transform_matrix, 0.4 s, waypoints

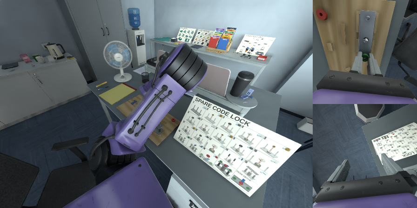R 461 -165 461, 0 0 -100, 0 100 0, 94. L 326 492 88, 0 0 -100, -100 -8 0, 19. Base. Head 56 42. Camera 97 69 627, 42 62 -67, 83 -56 0
right matrix: -1.000 0.001 0.001 0.461 0.001 1.000 0.000 -0.165 -0.001 0.000 -1.000 0.461; gripper: 0.094
left matrix: 0.084 -0.996 -0.001 0.326 -0.996 -0.084 0.002 0.492 -0.002 0.001 -1.000 0.088; gripper: 0.019
base: 0.000 0.000 0.000
head: 0.978 0.731

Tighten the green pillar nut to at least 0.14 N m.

right matrix: -1.000 0.000 0.001 0.461 0.000 1.000 0.000 -0.164 -0.001 0.000 -1.000 0.461
left matrix: -0.752 -0.659 0.002 0.326 -0.659 0.752 0.003 0.493 -0.003 0.001 -1.000 0.089; gripper: 0.000
base: 0.000 0.000 -0.001
head: 0.972 0.730
